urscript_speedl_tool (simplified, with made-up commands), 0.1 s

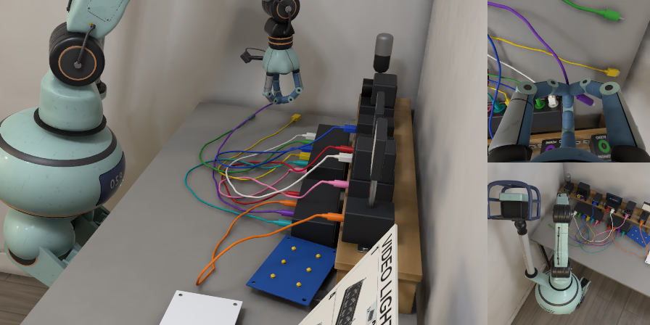R 113 559 1461, 6 100 5, 72 -8 69, 0, tips 0 -7 133, 7 4 134, -6 2 133. Base. Camera 652, 1 45 89, 100 -3 0

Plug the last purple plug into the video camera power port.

speedl(in_tool([-0.171, 0.037, -0.045, -0.10, -0.14, 1.29]), a=5)
rq_move(195)
set_thumb([0.000, 0.000, 0.000])
set_index([0.000, 0.000, 0.000])
set_middle([0.000, 0.000, 0.000])
set_base([0.000, 0.000, 0.00])
